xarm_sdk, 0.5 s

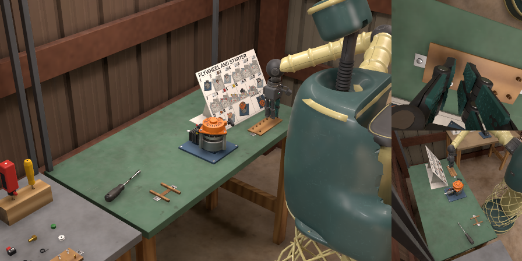R 587 -553 54, 0 1 -100, 3 100 1, 15. Base. Camera -509 1472 1279, 53 -69 -50, -79 -61 0
arm.set_servo_cartesian([587.2, -553.0, 54.3, 179.4, -0.1, 178.2])
arm.set_gripper_position(116)
base.move(0.0, 0.0, 0.0)

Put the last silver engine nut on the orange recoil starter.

arm.set_servo_cartesian([591.5, -558.2, 37.5, 180.1, -0.2, 178.7])
base.move(-0.1, 0.0, 0.0)
